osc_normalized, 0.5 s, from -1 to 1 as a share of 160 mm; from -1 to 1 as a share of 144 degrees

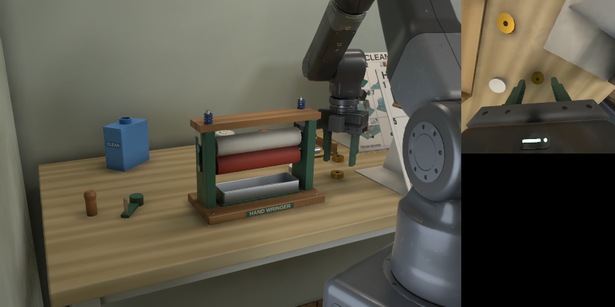R 482 -312 871, 0 0 -100, -97 -26 0, 54. Base. Camera -160 549 1230, 74 -60 -32, -63 -78 0

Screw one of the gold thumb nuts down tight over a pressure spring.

[-0.005, 0.029, -0.228, 0.001, 0.001, 0.000, 0.75, 0.000, 0.000, 0.000]
